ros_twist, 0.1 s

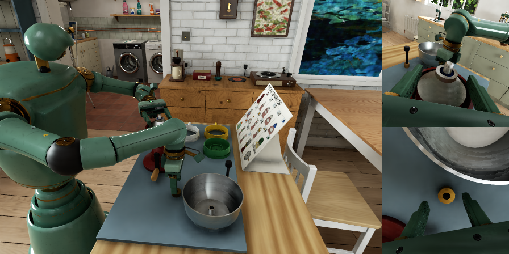R 618 -178 58, 0 1 -100, -3 -100 -1, 58. L 526 16 210, 50 -85 -18, -86 -51 0, 78. Base. Camera 720 -783 593, -8 89 -45, 100 9 1

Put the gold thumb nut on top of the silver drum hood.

right_twist: {linear: {x: 0.005, y: -0.001, z: -0.062}, angular: {x: 0.00, y: 0.00, z: 0.00}}
right_gripper: {position: 0.058}
left_twist: {linear: {x: 0.000, y: 0.000, z: 0.000}, angular: {x: 0.00, y: 0.00, z: 0.00}}
left_gripper: {position: 0.078}
cmd_vel: {linear: {x: 0.000, y: 0.000}, angular: {z: 0.00}}
